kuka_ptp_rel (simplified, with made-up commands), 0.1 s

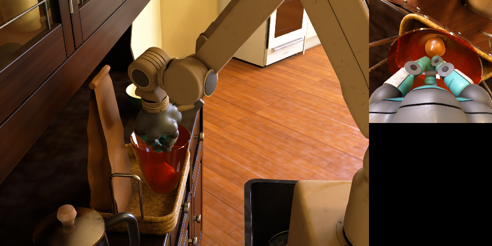R joints 29 33 142 -13 86 -109, 460 -297 122, -5 -22 -97, 17 96 -23, 2, tips 0 -11 119, 12 7 121, -9 5 119. Torso joints 183. Camera 348 634 693, 5 -87 -48, -100 -5 -2

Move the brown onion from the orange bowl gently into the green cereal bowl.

PTP_REL {A1 0.00, A2 -0.13, A3 0.01, A4 0.00, A5 -0.04, A6 0.01}
GRIP(0.0)
SET_index({index_x -1.6, index_y -0.7, index_z -0.7})
